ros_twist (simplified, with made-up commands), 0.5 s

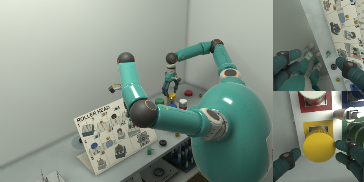R 404 -302 150, 0 0 -100, 39 92 0, 57, tips 0 -38 145, 12 35 146, -12 37 146. L 377 266 341, 0 1 -100, 72 -69 0, 56, tips 0 37 145, 12 -36 146, -12 -36 146. Base. Camera -179 1151 979, 44 -77 -46, -88 -48 -4

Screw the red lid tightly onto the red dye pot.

right_twist: {linear: {x: -0.026, y: -0.195, z: 0.050}, angular: {x: 0.00, y: 0.02, z: -0.02}}
right_gripper: {position: 0.074}
right_thumb: {thumb_x: 0.000, thumb_y: -0.010, thumb_z: 0.000}
right_index: {index_x: 0.000, index_y: 0.018, index_z: 0.000}
right_middle: {middle_x: 0.000, middle_y: 0.012, middle_z: 0.000}
left_twist: {linear: {x: 0.000, y: 0.000, z: 0.000}, angular: {x: 0.00, y: 0.00, z: 0.00}}
left_gripper: {position: 0.057}
left_thumb: {thumb_x: 0.000, thumb_y: 0.000, thumb_z: 0.000}
left_index: {index_x: 0.000, index_y: 0.000, index_z: 0.000}
left_middle: {middle_x: 0.000, middle_y: 0.000, middle_z: 0.000}
cmd_vel: {linear: {x: 0.000, y: 0.000}, angular: {z: 0.000}}
